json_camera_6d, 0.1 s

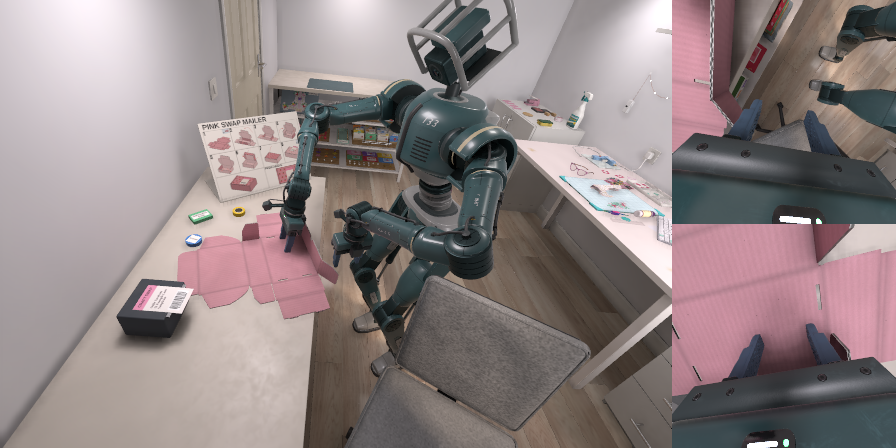R -172 62 1069, -29 80 52, -35 -60 72, 60. L 32 115 984, -16 67 73, 94 -13 32, 60. Base. Camera 1551, 10 -79 -61
{"right": {"position": [-0.172, 0.062, 1.069], "rotation": [-0.891, -0.023, -0.453, -0.351, -0.598, 0.721], "gripper": 0.060}, "left": {"position": [0.032, 0.115, 0.984], "rotation": [-0.315, -0.731, 0.605, 0.936, -0.134, 0.324], "gripper": 0.060}, "base": [0.000, 0.000, 0.000]}

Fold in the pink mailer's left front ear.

{"right": {"position": [-0.173, 0.070, 1.076], "rotation": [-0.892, -0.021, -0.452, -0.352, -0.596, 0.722], "gripper": 0.060}, "left": {"position": [0.030, 0.117, 0.985], "rotation": [-0.314, -0.732, 0.604, 0.937, -0.135, 0.322], "gripper": 0.060}, "base": [0.000, 0.000, 0.000]}
